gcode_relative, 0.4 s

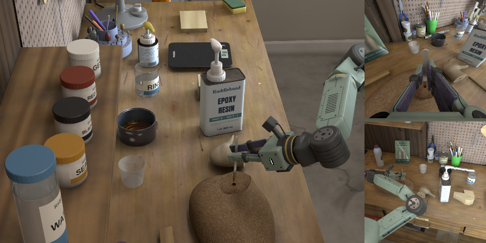R 750 -78 1060, 71 -52 -48, -59 -80 1, 8. Base. Camera 952 1031 1980, -5 -80 -59, -100 7 0

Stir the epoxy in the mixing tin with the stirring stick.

G91 G1 X0.8 Y-7.1 Z13.4 A0.0 B0.0 C0.0 S0.0
